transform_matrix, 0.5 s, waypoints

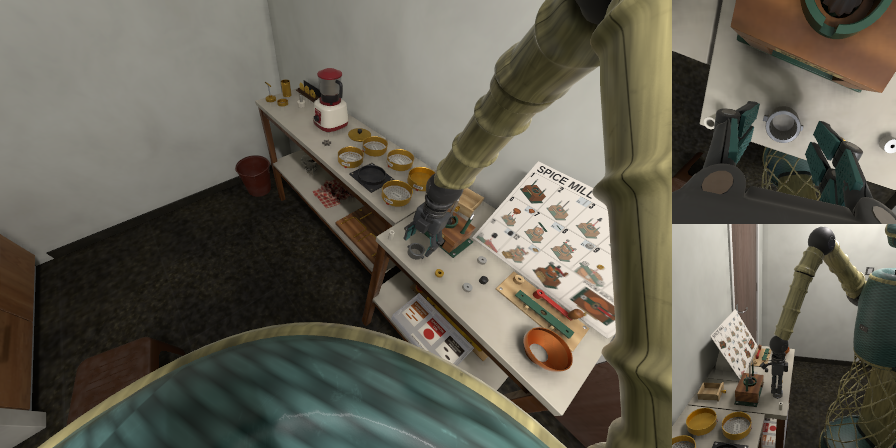R 677 0 62, 0 0 -100, -40 -92 0, 72. Camera 120 33 730, 58 28 -77, 44 -90 0
matrix: 0.918 -0.398 0.003 0.677 -0.398 -0.917 0.004 0.000 0.001 -0.005 -1.000 0.062; gripper: 0.072

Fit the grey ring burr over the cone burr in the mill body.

matrix: 0.919 -0.395 0.004 0.671 -0.395 -0.919 0.003 0.002 0.003 -0.005 -1.000 0.034
